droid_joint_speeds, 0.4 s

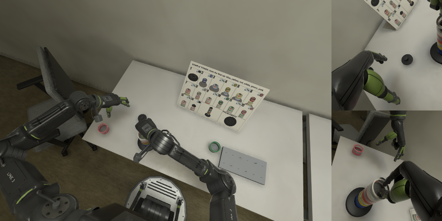R joints 50 3 -64 106 36 -74 21, 390 171 176, 8 15 -98, 48 86 17, 2, tips 15 33 124, 16 55 126, 7 45 63, -10 42 57, -22 41 51. L joints 43 77 -48 106 85 -51 -9, 463 355 156, 0 0 -100, -85 53 0, 96, tips 15 11 123, 24 -105 125, 7 -105 125, -10 -41 66, -21 -39 59. Torso joints 459. Base. Camera 224 -10 877, 41 15 -90, 35 -94 0

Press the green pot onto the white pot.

[0.08, 0.23, 0.22, 0.41, 0.06, -0.43, 0.28, 0.89, 0.000, -0.001, 0.000, 0.001, 0.011, -0.001, 0.000, -0.004, 0.013, 0.000, -0.002, 0.011, -0.002, -0.001, 0.011, 0.22, -0.49, -0.19, 0.10, -0.44, -0.20, 0.36, 0.00, 0.000, 0.000, 0.000, 0.000, 0.000, 0.000, 0.000, 0.000, 0.000, 0.000, 0.000, 0.000, 0.000, 0.000, 0.000, 0.003, 0.000, 0.000, 0.000]
